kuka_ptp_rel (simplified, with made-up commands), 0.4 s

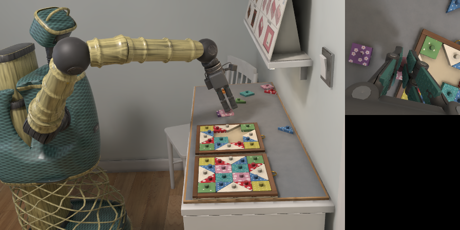R joints 141 32 45 94 -59 -62 33, 829 -172 88, 33 7 -94, 19 -98 0, 11. Torso joints 349. Base. Camera 904 -1588 629, -19 91 -37, 98 17 -9

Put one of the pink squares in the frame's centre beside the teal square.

PTP_REL {A1 0.17, A2 4.79, A3 -3.11, A4 -3.52, A5 -1.36, A6 -1.50, A7 -3.24}
GRIP(0.0)
